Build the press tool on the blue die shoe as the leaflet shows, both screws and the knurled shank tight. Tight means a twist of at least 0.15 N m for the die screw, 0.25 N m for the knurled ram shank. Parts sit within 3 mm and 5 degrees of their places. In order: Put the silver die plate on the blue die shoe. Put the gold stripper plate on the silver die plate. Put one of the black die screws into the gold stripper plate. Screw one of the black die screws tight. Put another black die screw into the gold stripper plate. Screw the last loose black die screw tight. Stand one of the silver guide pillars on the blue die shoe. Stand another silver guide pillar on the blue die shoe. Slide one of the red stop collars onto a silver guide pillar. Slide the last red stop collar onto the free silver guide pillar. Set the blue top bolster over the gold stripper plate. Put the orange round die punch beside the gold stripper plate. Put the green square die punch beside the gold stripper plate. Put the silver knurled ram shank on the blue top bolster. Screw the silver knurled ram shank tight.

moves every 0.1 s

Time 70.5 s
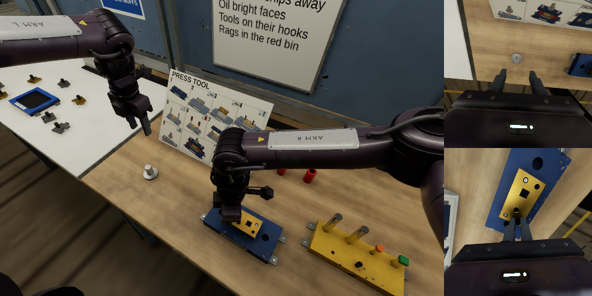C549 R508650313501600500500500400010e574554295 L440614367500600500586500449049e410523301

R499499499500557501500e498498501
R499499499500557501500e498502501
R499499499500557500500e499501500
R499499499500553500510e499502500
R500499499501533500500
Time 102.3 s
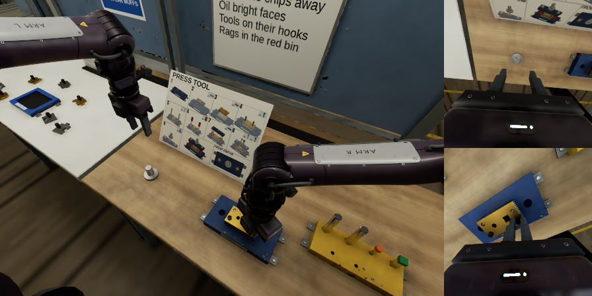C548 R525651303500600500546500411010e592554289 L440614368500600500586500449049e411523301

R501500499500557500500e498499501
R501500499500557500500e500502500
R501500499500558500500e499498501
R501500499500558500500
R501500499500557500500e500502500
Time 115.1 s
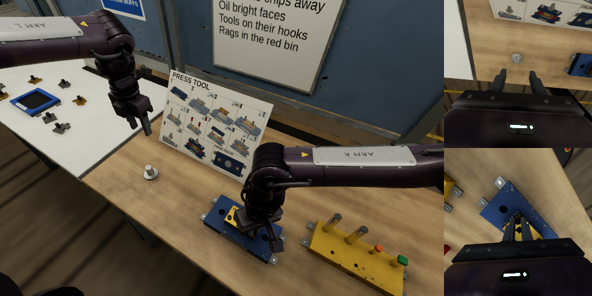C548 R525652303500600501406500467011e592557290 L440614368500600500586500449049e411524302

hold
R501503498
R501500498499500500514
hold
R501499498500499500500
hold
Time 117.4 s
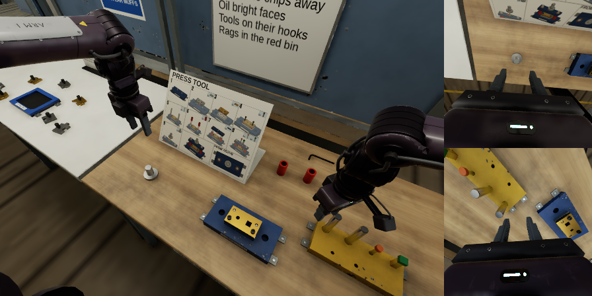C548 R569631306500600500406500466035e623538258 L440614368500600500586500449049e410523301

R530519502
R515530501
R504529500
R500521499
R499511498
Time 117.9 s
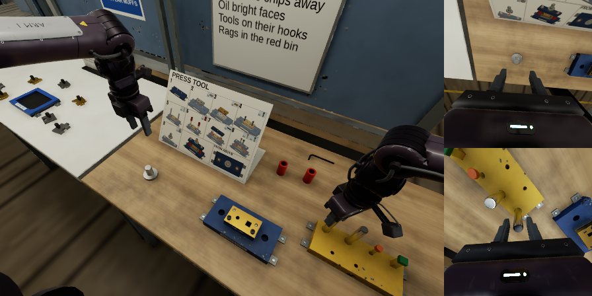C549 R580644307500600500406500466035e625544256 L440614368500600500586500449049e410523301

hold
hold
hold
R500500500500500500464
hold
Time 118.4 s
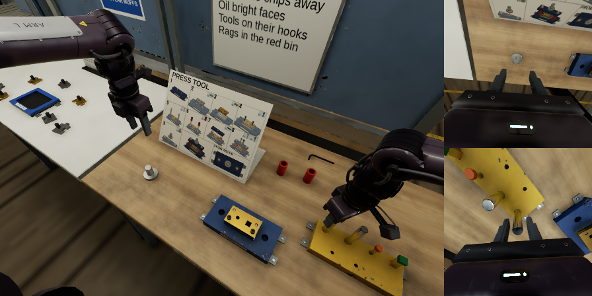C548 R580645307500600500406500466035e625545256 L440614368500600500586500449049e410523302

hold
hold
hold
R500499498
R500497498
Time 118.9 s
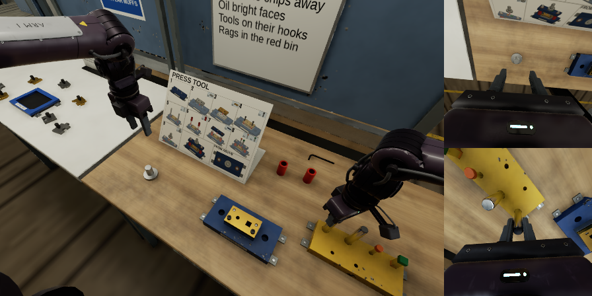C548 R580645307500600500406500466019e625545256 L440614368500600500586500449049e410523301

R500486499
R499473499
R494462499
R486458501e493476505
R471470504e485476519
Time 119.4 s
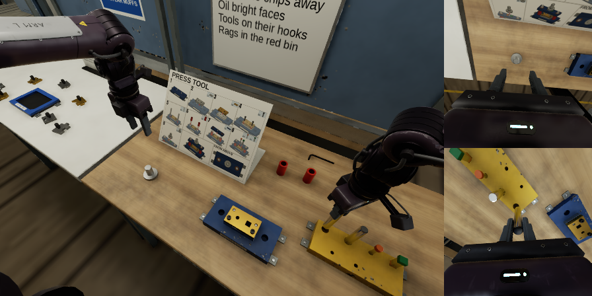C548 R577630307500600500406500466019e624538255 L440614368500600500586500449049e410523302

R456485507e477481532
R450495508500500500500e469483538
R450498509e468488536
R450498507e468495534
R450497506e465498533
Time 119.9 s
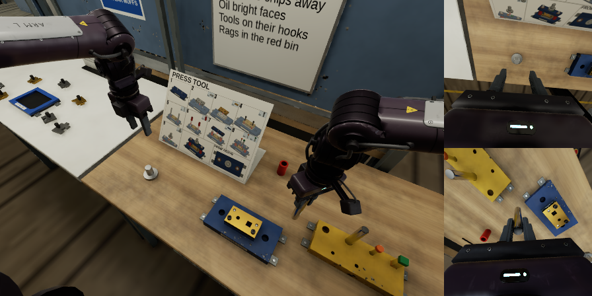C549 R552626312500600500406500467019e609530273 L440614367500600500586500449049e410523301

R451497507e462499531
R451498507e461501528
R451498507e460502525
R451498507e458503522
R451497507e457503519
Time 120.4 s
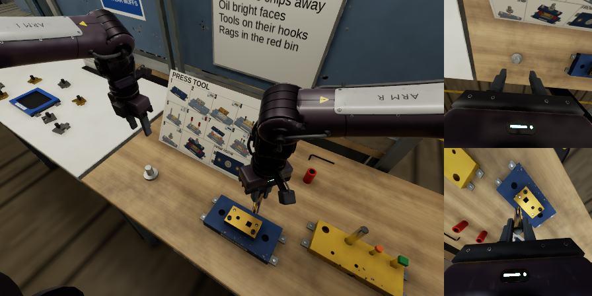C549 R524626317500600500406500467019e587531288 L440614367500600500586500449049e410523301

R452499507e456503516
R456508507
R464519505
R479524502
R492522501
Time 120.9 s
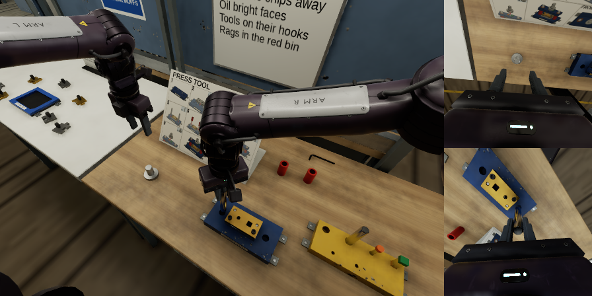C549 R503633320500600500406500467019e568536295 L441614367500600500586500449049e411523301

R499512499
R502503499
hold
hold
R501501498
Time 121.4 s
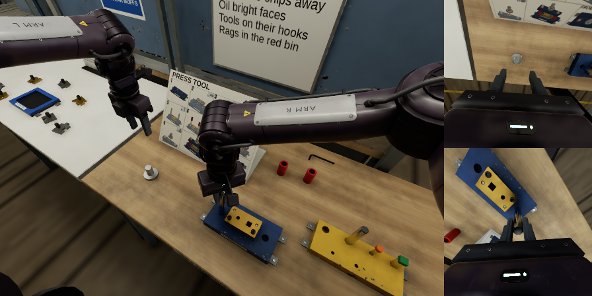C549 R502637320500600500406500467019e566539295 L441614367500600500586500449049e410523301

R501504499
R501505499
R501505498
hold
hold
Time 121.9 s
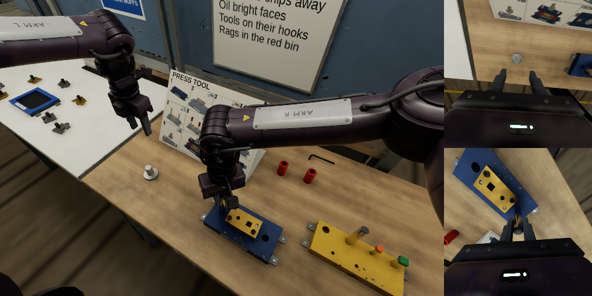C549 R503640320500600501406500467019e566540295 L441614367500600500586500449049e410523301

hold
R501505498
R501511498
R501511498
R501507498
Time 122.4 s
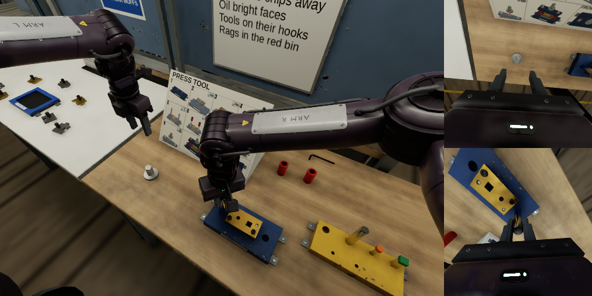C549 R503643320500600501406500466019e566543296 L441614367500600500586500449049e411523301

hold
hold
hold
R500499498499500500515
hold
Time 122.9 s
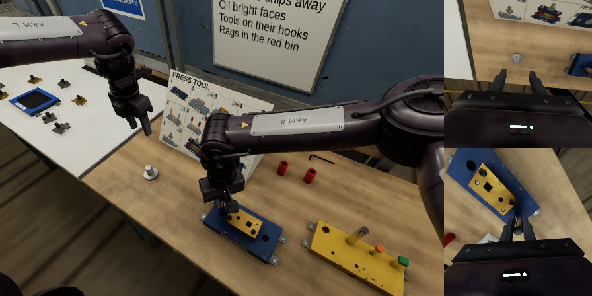C549 R503645321500600500406500467019e565543296 L441614367500600500586500449049e410523301

hold
hold
hold
hold
R502500499
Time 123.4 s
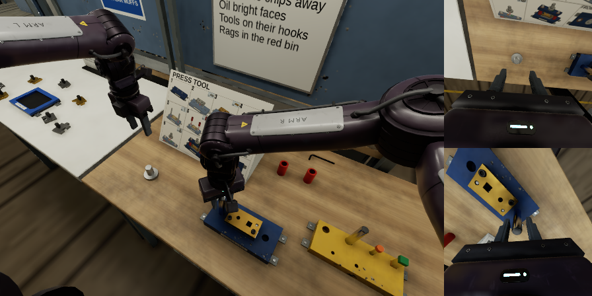C549 R503644321500600500406500466034e565543296 L441614367500600500586500449049e411523301

hold
hold
hold
R501485498e499490499
R503470498e504481497
R511460496e514476494
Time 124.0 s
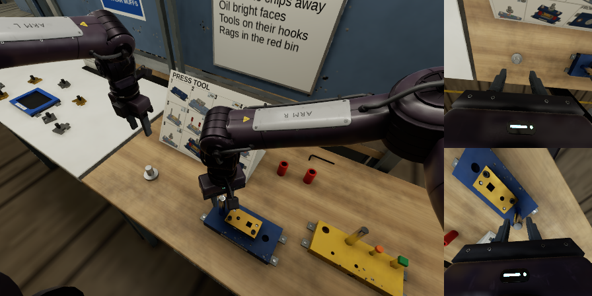C549 R503639320500600500406500467034e567539295 L441615367500600500586500449049e411523301

R522457493500498500500e524476491
R536466491500493500500e535477487
R547481488500488500500
R553494487500486500500
R553503487500487500500
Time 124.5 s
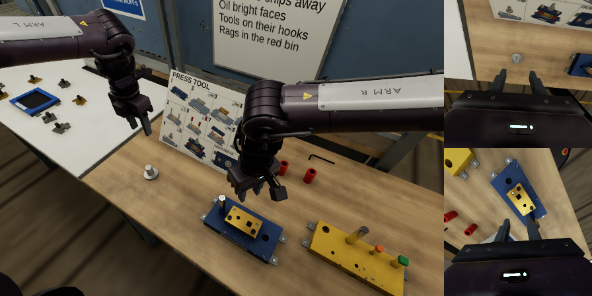C548 R523624316500600500412500452034e587529287 L441614368500600500586500449049e411523301

R553506486500488500500e540499478
R553506486500489500500e539498474
R554506486500489499500
R554507486500489499500
R553506486500488500500
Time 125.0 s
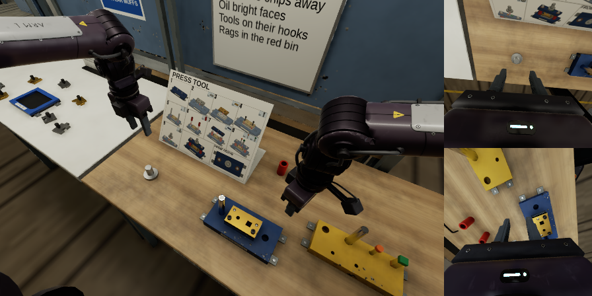C548 R552628309500600501425500434034e610529272 L440614368500600500586500449049e410523301

R554506486500488500500e531504464
R554507487500489499500e527504464
R553506487500489499500e525508463
R553506486500488500500e521510462
R551508487500489500500e518513464
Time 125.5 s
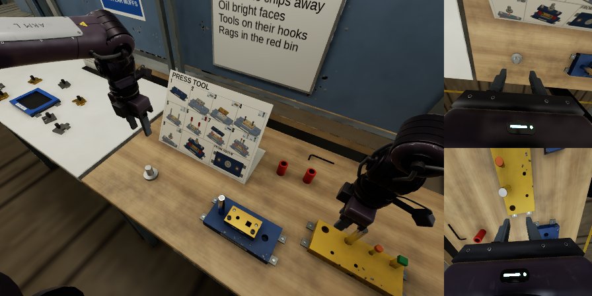C548 R581632302499600500441500419034e626533249 L440614368500600500586500449049e410523302

R540517490500491499500e513520476
R527526492500494499500e509523487
R514527496500497499500e504520498
R504521499e500515506
R499511499
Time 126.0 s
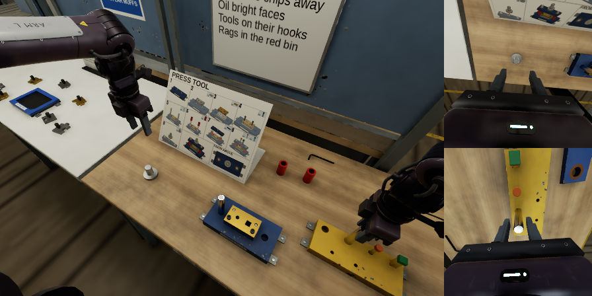C548 R594644299500600500450500414034e630544241 L440614368500600500586500449049e410523302

R498503499
hold
hold
hold
hold
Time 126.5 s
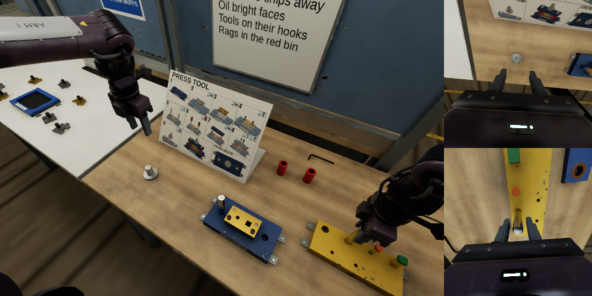C548 R594645299500600500449500414034e630544242 L440614368500600500586500449049e410523302

hold
R499499500
hold
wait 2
R500499499500500500466
hold
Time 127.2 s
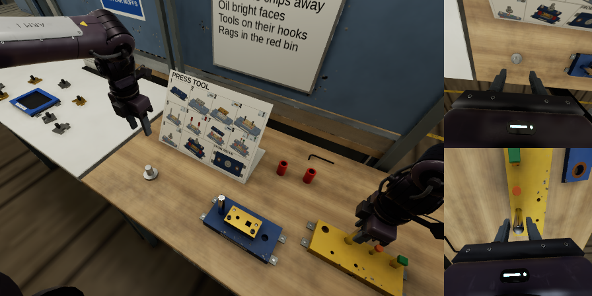C548 R594645299500600500449500414034e630544242 L440614368500600500586500449049e410523302

hold
hold
hold
hold
R500492499
R500480499
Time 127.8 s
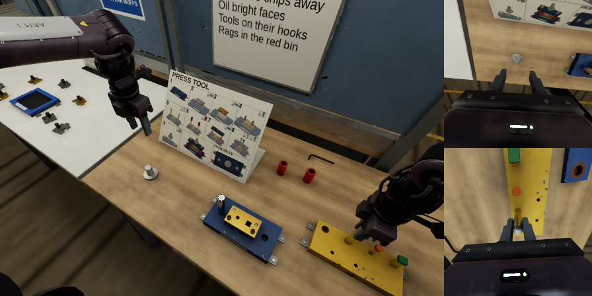C548 R594644299500600500449500414019e630544242 L440614368500600500586500449049e410523302

R497468499
R492461499500498500500
R481465500500490500500
R467481501500477500500
R456494501500468500500e487486532
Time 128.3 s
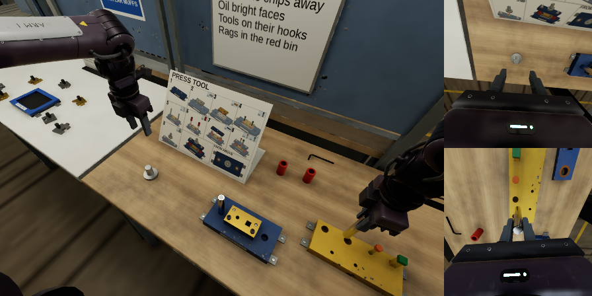C548 R586628299500600500465500406019e629539243 L440614368500600500586500449049e410523302

R450501501500465500500e482486539
R448502501500465500500e478488542
R447503500500466500500e475491543
R448502500501466500500e471493542
R449503500500466500500e467494541
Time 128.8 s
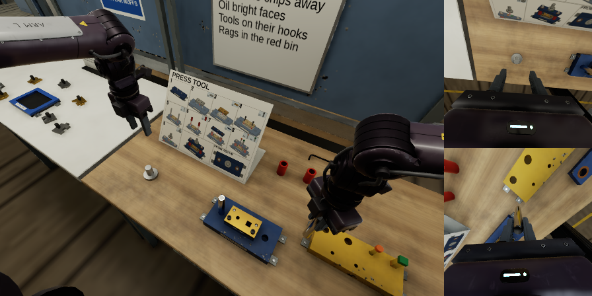C549 R558630300500600500531500405019e617533265 L440614368500600500586500449049e410523301

R449503501500466501500e462496539
R450503501500466501500e461497535
R459507500501472500500e465501529
R475515499501484500500e476507520
R489514499500493501500e489508510
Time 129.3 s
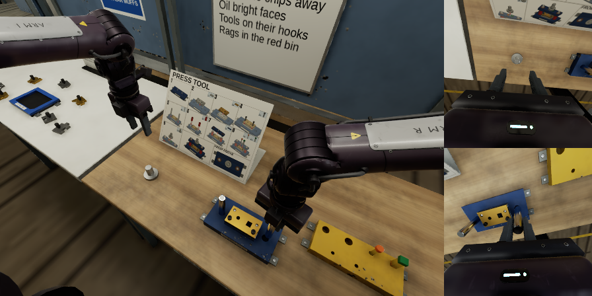C549 R536634301500600500574500433019e599533282 L440614368500600500586500449049e411523301

R499507499500498501500
hold
hold
R500498499
R500500499
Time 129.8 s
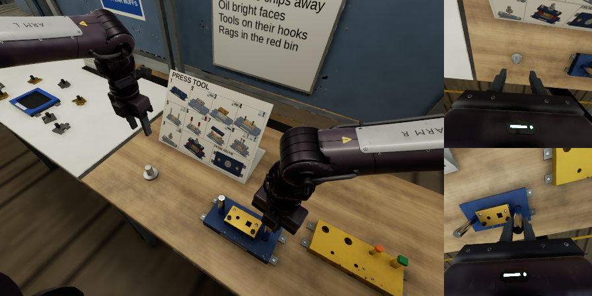C548 R534637301500600500576500435019e598534283 L440614368500600500586500449049e410523301

R500503499
R501505499
R502505499
R501503499
hold
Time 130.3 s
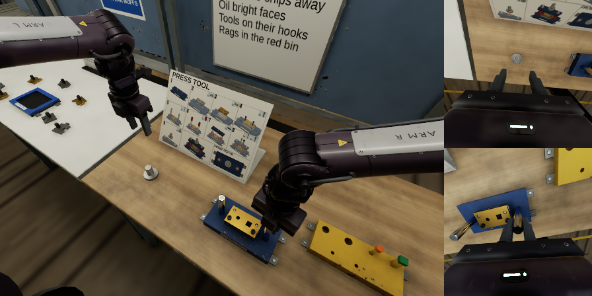C549 R534639301500600500576500435019e597536284 L440614368500600500586500449049e410523301

R500499499501500500500
hold
hold
R501505499
R501511499
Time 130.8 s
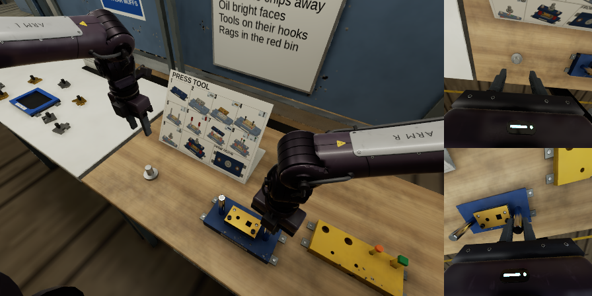C548 R534640301500600500576500435019e597536284 L440614368500600500586500449049e410523302

R501511499
R500507499
R500503499
hold
hold
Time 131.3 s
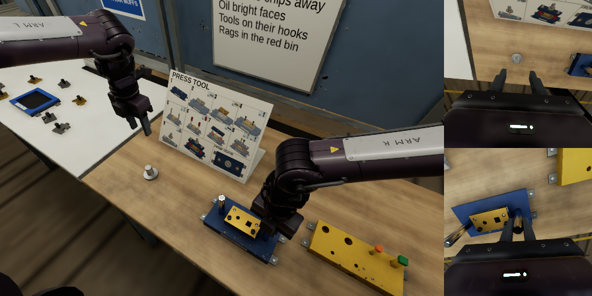C548 R534645301500600500576500435019e597539285 L440614368500600500586500449049e410523301

hold
R501500499500500500515
hold
hold
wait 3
R500499499
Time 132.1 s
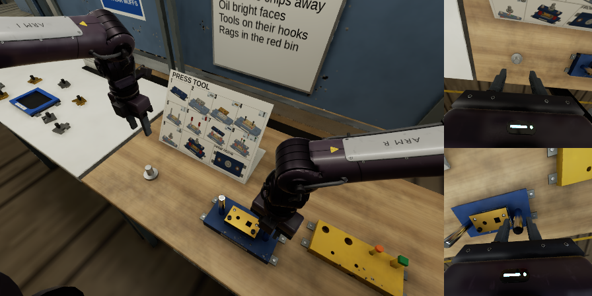C548 R534645301500600500576500435034e597539285 L440614368500600500586500449049e410523301

hold
hold
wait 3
R502500498
hold
hold
